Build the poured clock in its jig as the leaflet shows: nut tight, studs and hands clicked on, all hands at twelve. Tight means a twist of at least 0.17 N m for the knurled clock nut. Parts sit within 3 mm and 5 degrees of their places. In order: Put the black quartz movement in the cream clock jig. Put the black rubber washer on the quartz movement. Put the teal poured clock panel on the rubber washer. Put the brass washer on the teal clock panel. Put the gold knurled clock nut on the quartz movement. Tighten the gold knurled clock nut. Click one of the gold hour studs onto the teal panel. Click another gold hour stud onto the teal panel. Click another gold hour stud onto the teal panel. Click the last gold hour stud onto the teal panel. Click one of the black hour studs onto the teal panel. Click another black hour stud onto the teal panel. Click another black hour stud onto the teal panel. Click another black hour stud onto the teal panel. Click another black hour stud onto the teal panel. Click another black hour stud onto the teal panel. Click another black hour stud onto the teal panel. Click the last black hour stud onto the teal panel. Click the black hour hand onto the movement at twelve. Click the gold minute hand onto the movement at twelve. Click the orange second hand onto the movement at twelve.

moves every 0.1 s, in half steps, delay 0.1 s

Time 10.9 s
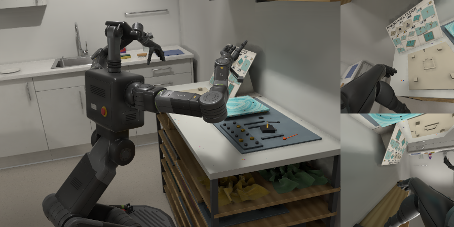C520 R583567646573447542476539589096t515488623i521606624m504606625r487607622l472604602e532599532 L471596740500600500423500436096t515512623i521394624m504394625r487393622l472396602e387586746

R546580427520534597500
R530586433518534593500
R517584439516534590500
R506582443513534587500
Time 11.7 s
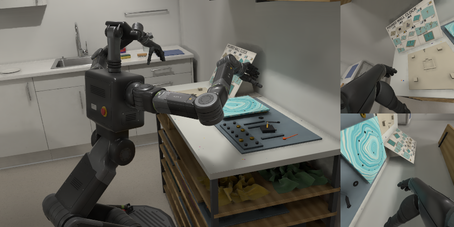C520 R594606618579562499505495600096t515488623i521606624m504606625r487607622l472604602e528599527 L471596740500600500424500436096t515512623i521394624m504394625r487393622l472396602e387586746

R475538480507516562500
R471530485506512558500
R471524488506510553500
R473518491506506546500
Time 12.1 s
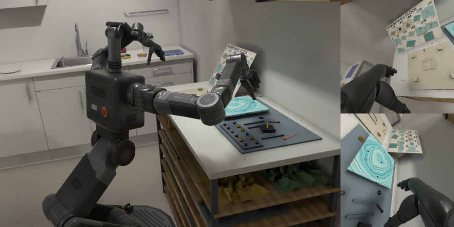C520 R588617614542591495520496598096t515488623i521606624m504606625r487607622l472604602e530600529 L471596740500600500423500436096t515512623i521394624m504394625r487393622l472396602e387587746

R474512493504504540500
R474506493505502533500
R478504495504502528500
R482502495502502522500
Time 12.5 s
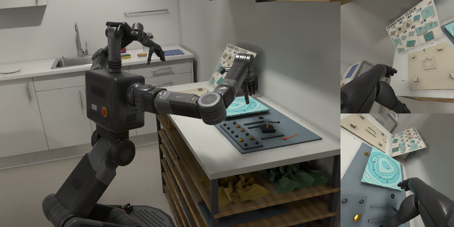C520 R582620612513599498524499597096t515488623i521606624m504606625r487607622l472604602e531600530 L471596740500600500423500436096t515512623i521394624m504394625r487393622l472396602e387587746

R486500497503500515500
R492498498503500508500
hold
hold
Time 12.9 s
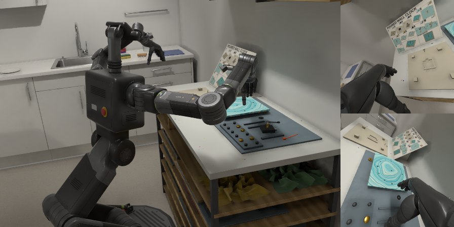C520 R579621612500600500524500597096t515488623i521606624m504606625r487607622l472604602e531600530 L471596740500600500423500436096t515512623i521394624m504394625r487393622l472396602e387587746

hold
hold
Re505514508
R496496500
R496494500
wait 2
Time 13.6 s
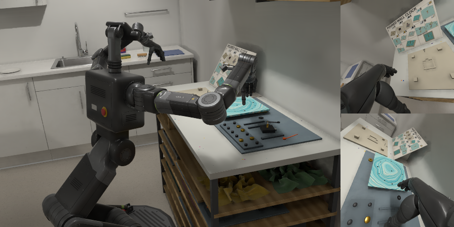C520 R578621612500600500524500597096t515488623i521606624m504606625r487607622l472604602e531600530 L471596740500600500424500436096t515512623i521394624m504394625r487393622l472396602e387587746

R497498499
R499498498t500502501i500498501m500497500r500497500l500498501
R508502487500496500500t500508501i500492501m500492500r500492500l500494503
R521508474500494500500t500511501i500489501m500488500r500488500l500492504
R541518457498488501500t500507500i500494500m500489500r500490500
R557524444498484501500t500505500i500496500m500495500r500495500l501496502
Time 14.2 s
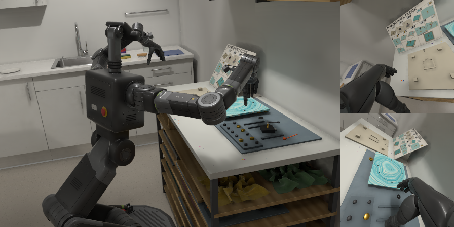C520 R582622608500600500521500598084t515497624i521596626m504597625r488597622l472598606e531600530 L471596740500600500423500436096t515512623i521394624m504394625r487393622l472396602e387587746

R564532437500482500500t500505501i500497500r500498500l500497501
R564540437500482500500t500515501i500491501m500497500r500499500
R556552442499484498500t500503500i500499500m500499500
R541562457499488498500t500508500i500497500m500497500
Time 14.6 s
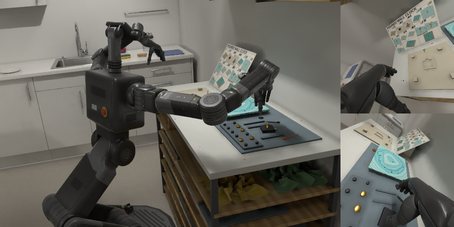C520 R594629596499600500510500600074t515503625i521592626m504593625r488594622l472594607e533602533 L471596740500600500423500436096t515512623i521394624m504394625r487393622l472396602e387587746

R523558473499494498500t500493499i500503499m500501500l501498501
R508542490
R499520498i500502500m500501500
Rl500501500
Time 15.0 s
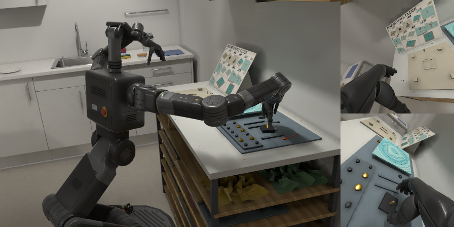C520 R600642590500600500504500600074t515503624i521592625m504592625r488593622l473592608e534604534 L471596740500600500423500436096t515512623i521394624m504394625r487393622l472396602e387587746

hold
hold
R498510501500498500500l500501500
R497522502
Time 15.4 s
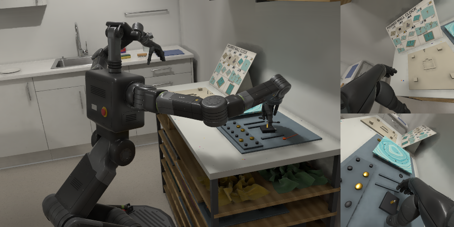C520 R600642590500600500504500600076t515501624i521592626m504592625r488593622l472594608e534604534 L471596740500600500424500436096t515512623i521394624m504394625r487393622l472396602e387587746

R498528504
R497526502
R497520502
R497510499
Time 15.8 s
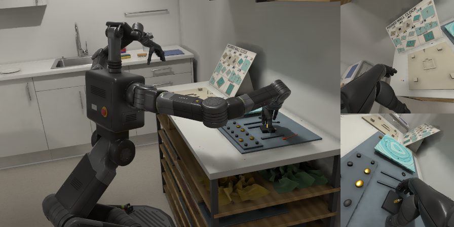C520 R600648591500600499503501600076t515501624i521592626m504592625r488593622l473593608e534605534 L471596740500600500424500436096t515512623i521394624m504394625r487393622l472396602e387587746

hold
R497502499
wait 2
Rt500506500i500496500m500495500r500495500l500495501
hold
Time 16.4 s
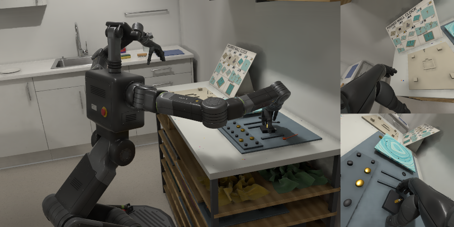C520 R600649591500600500503500600076t515501624i521592625m504592625r488593622l473593608e533606534 L471596740500600500423500436096t515512623i521394624m504394625r487393622l472396602e387587746

Rt500506500i500495500m500495500r500495500l500494501
Rt500505500i500495500m500495500r500495500l499499499
Rt500505500i500494500m500495500r500495500l499501499
Rt500505500m500495500r500495500l499503498
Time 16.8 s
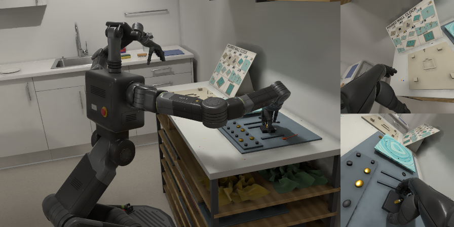C520 R600649591500600500503500600064t515509624i521590625m504585625r488586622l473583611e534606534 L471596740500600500424500436096t515512623i521394624m504394625r487393622l472396602e387587746

Rt500505500i500494500m500495500r500495500l499503498
Rt500504500i500494500m500495500r500495500l499504498
Rt500504500i500494500m500495500r500495500l499508498
Rt500499500i500493500m500501500r500495500
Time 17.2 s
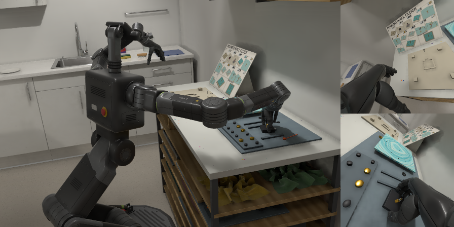C520 R600649591500600500503500600056t515512624i521586625m504581625r488580622l473583611e534606534 L471596740500600500424500436096t515512623i521394624m504394625r487393622l472396602e387587746

Ri500494500m500501500r499500500
Ri500494500
Rr500501500
Rt500514499i500495500m500496499r501498500
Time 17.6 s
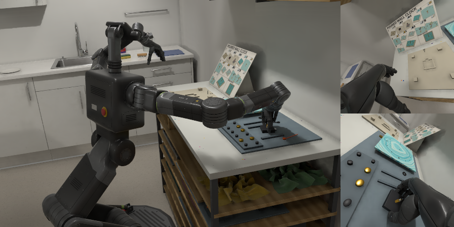C520 R600649591500600500503500600055t515511624i521580625m504581626r487580622l472590609e534606534 L471596740500600500423500436096t515512623i521394624m504394625r487393622l472396602e387587746

Rt502529495i500488499m500492498r501496500l500499500
Rt503539490i500482497m500490498r500495499
Ri499481497r500495499l500498500
Rt502537490i499478496m500488498r500494499l500498501
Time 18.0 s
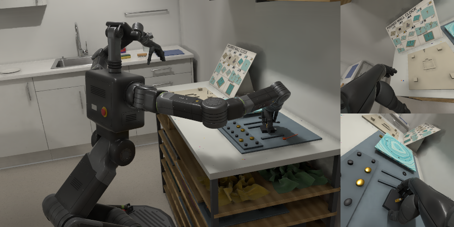C520 R600649590500600500503501600050t516515624i521580625m504580625r487579622l472589609e534606534 L471596740500600500423500436096t515512623i521394624m504394625r487393622l472396602e387587746

Rl500497501
R498496501
R498494501t502537489l501500500
R498488501
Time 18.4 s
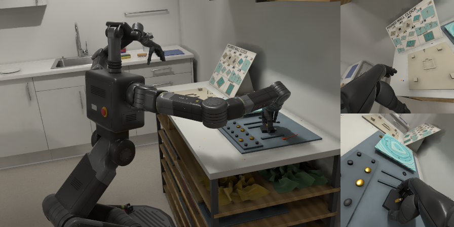C520 R600649591500600499503501600050t516515624i520580625m504579625r487579622l472586610e534606534 L471596740500600500423500436096t515512623i521394624m504394625r487393622l472396602e387587746

R497482499
R497478499
R497476499t501537489l500501500
R497472499
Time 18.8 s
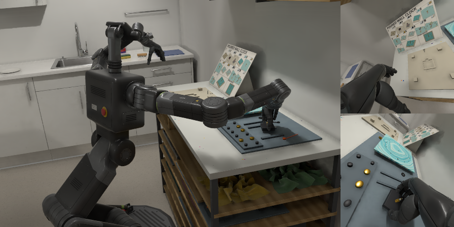C520 R600646591500600500503500600050t516515624i520580625m504579625r487579622l473587610e534605534 L471596740500600500424500436096t515512623i521394624m504394625r487393622l472396602e387587746

R497464499
R498468501
hold
hold
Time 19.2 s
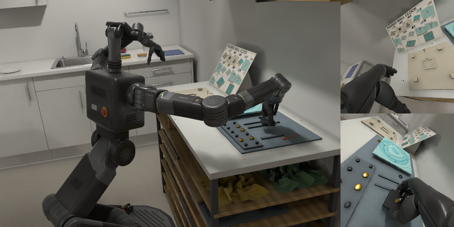C520 R600641591500600500503500600050t516515624i520580625m504579625r487579622l473588610e534604535 L471596740500600500424500436096t515512623i521394624m504394625r487393622l472396602e387587746

hold
R488486515e499492498
R477476531500498500500e500492500
R463472557500496500500e502494503
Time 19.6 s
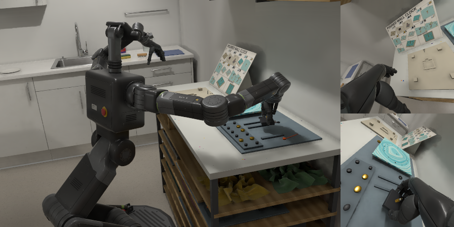C520 R599639593500600500503500600050t516515624i520580625m504579625r487579622l473588610e534604535 L471596740500600500423500436096t515512623i521394624m504394625r487393622l472396602e387587746

R453478578500496500500e504496507
R446484593500494500500t500537489
R441492596500494500500
R439496597502494499500
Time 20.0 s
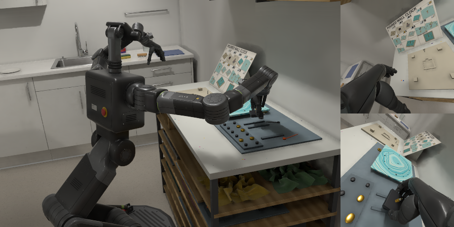C520 R589636609500600499499501600050t516515624i520580625m504579625r487579622l473588610e535603536 L471596740500600500424500436096t515512623i521394624m504394625r487393622l472396602e387587746

R440496599502494499500
R442496595500494500500
R440498599500492500500
R442498597500492500500e523498550
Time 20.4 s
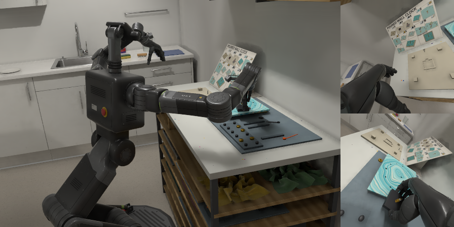C520 R577636630500600499495501600050t516515624i520580625m504579625r487579622l473588610e539604543 L471596740500600500423500436096t515512623i521394624m504394625r487393622l472396602e387587746

R440496599503494501500e524494559
R442496597503494501500e522494560
R441498596500494500500e521500565
R442498595500494500500e520502575
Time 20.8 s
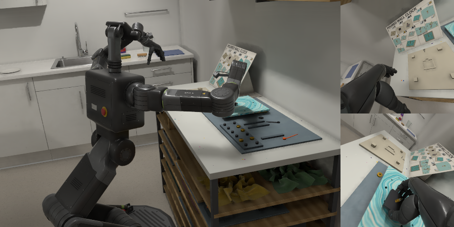C520 R565636651500600499490501599050t516515624i520580625m504579625r487579622l473588610e544603555 L471596740500600500424500436096t515512623i521394624m504394625r487393622l472396602e387587746

R443496596502494499500e516500576
R442496595502494499500e513498582
R441496596500494500500e509496587
R442496595500494500500e504496590
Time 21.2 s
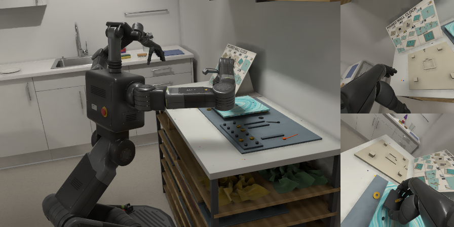C520 R553636672500600499485501599050t516515624i520580625m504579625r487579622l473588610e548603572 L471596740500600500424500436096t515512623i521394624m504394625r487393622l472396602e387587746

R442498595502494499500t499537489m501489497e498496592
R442498595502494499500e492494594
R442498595502492499500e486494595
R442498595502492499500e479494597
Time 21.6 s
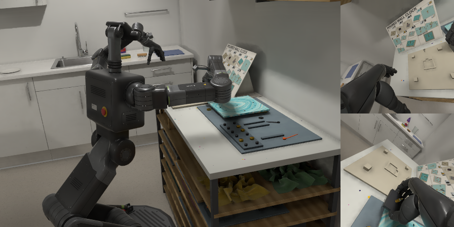C520 R539636695500600499480501598050t514515624i520580625m504580625r487580622l473588610e547602596 L471596741500600500423500436096t515512623i521394624m504394625r487393622l472396602e387587746

R445496595502494499500e473494598
R443496596502494499500e466494598
R442498595500494500500e457494599
R443500589502494499500e451496594
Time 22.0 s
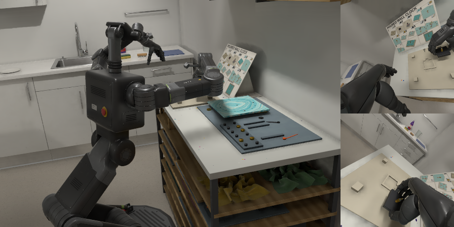C520 R529636714500600499475501597050t514515624i520580625m504580625r487580622l473588610e542601612 L471596741500600500424500436096t515512623i521394624m504394625r487393622l472396602e387587746

R447502584502494499500t502537490i500479496e446498585
R464510559
R479516533
R493512512
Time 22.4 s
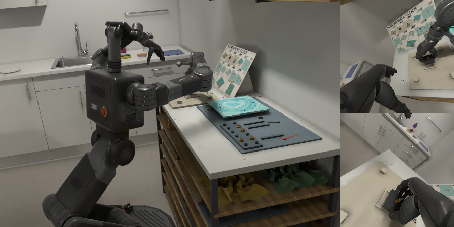C520 R520638730500600499472502596050t514515624i521580625m504580625r487580622l473588610e532600630 L470596741500600500424500436096t515512623i521394624m504394625r487393622l472396602e387586746

R500502500503500501500
hold
hold
hold
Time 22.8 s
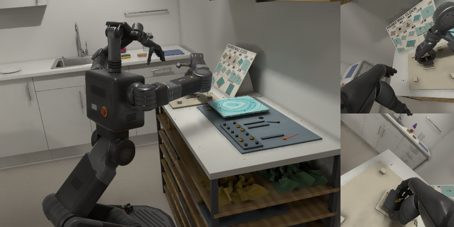C520 R519639731500600500472500596050t514515624i521580625m504580625r487580622l473588610e531601631 L471596741500600500423500436096t515512623i521394624m504394625r487393622l472396602e387586746

hold
hold
R501498494t503537489
hold
hold
